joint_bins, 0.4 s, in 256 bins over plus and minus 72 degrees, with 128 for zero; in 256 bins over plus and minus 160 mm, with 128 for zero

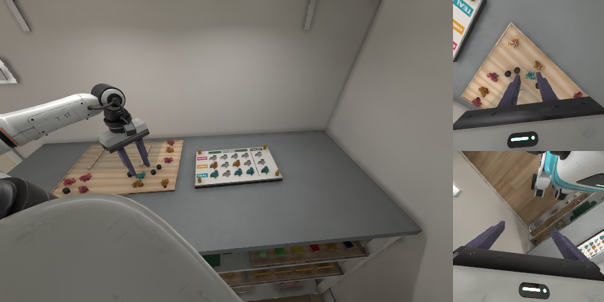R joints -8 136 51 107 -34 102 -130, 292 -231 383, 0 0 -100, 0 100 0, 128. L joints 102 114 -100 107 -94 92 -89, 240 585 55, 0 0 -100, -99 -13 0, 44. Torso joints 326. Base. Head 43 39. Camera 133 58 486, 57 53 -63, 68 -73 0

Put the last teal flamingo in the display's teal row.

128 128 128 128 128 128 128 255 127 130 125 126 127 124 128 88 128 128 128 128 128 128
